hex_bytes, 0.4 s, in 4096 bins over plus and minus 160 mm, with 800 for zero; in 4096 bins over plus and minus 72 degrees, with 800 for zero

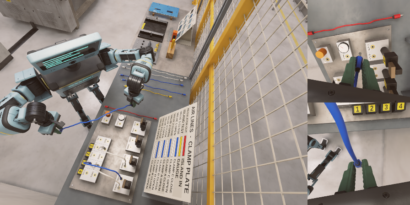R -434 839 292, 7 100 -3, -5 -2 -100, 15. L -41 820 474, -6 100 -6, 81 1 -59, 15. Base. Camera 1062, 10 85 52, 99 -11 0

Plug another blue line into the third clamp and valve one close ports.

7F782983C7FC817805FFF5EE91089D7C37516C3FFF800800800
